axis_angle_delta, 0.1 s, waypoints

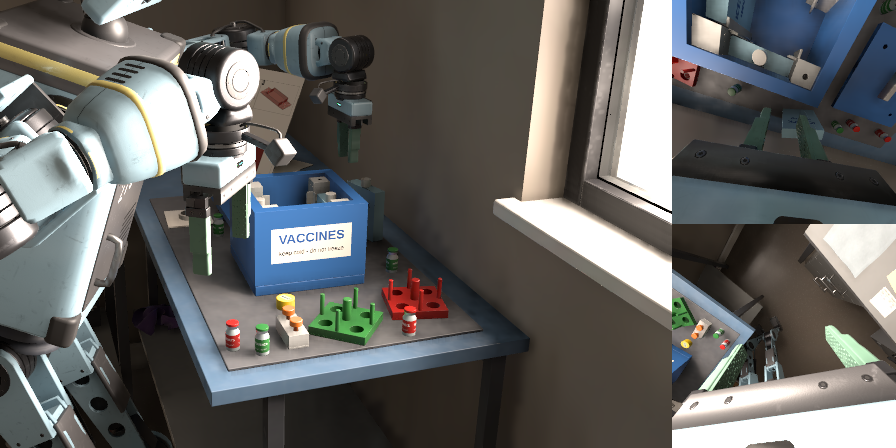R 302 -371 320, 0 0 -100, -25 -97 0, 110. L 458 368 226, 0 0 -100, -45 89 0, 37. Base. Camera 442 -1310 715, 0 93 -36, 100 1 3

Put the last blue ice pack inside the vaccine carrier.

right position: 0.1 0.1 0.0; rotation: -0.06 -1.00 -0.07 0.1
left position: 2.9 7.0 -4.0; rotation: 0.06 0.00 1.00 7.6; gripper: 4.2
base: 0.0 0.0 0.0
